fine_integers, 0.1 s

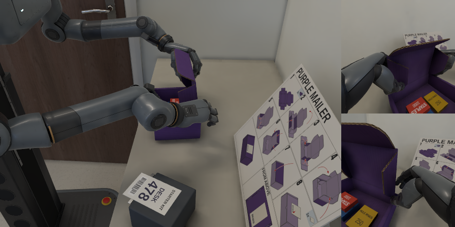R 543 -57 867, 18 57 -80, 96 8 27, 34, tips 19 22 123, 26 73 125, 6 73 125, -15 74 121. L 528 125 914, 16 -64 -76, -93 17 -34, 28, tips 15 -24 124, 26 -71 124, 6 -66 125, -14 -63 121. Base. Camera 445 -753 1394, 2 81 -59, 100 -4 -2
54287,-5740,86739,-17918,-21142,-8501,3414,1932,2233,12335,2590,7299,12485,560,7296,12463,-1497,7371,12130,52753,12489,91371,16176,-21818,9368,2751,1532,-2415,12369,2567,-7051,12444,560,-6582,12491,-1399,-6275,12070,0,0,0

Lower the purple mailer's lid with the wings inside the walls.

54345,-5649,86128,-17987,-21160,-8475,3695,1570,1990,12416,2575,7244,12481,560,7333,12458,-1543,7370,12127,52892,12221,92623,16489,-21189,8556,2489,1656,-2586,12338,2560,-6985,12381,560,-6531,12444,-1416,-6267,12073,8,0,4
